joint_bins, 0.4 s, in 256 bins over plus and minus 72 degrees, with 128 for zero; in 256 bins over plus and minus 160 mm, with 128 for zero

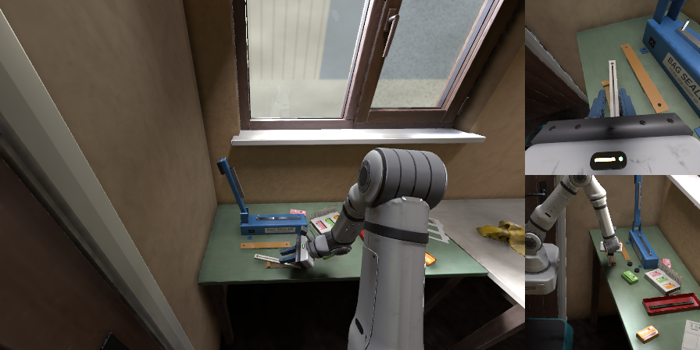R joints 4 29 133 76 54 22, 450 147 56, 5 78 -62, 100 -6 1, 24. Torso joints 393. Camera 13 163 688, 85 13 -51, 15 -99 0

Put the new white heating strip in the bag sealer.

128 129 128 128 128 127 68 128
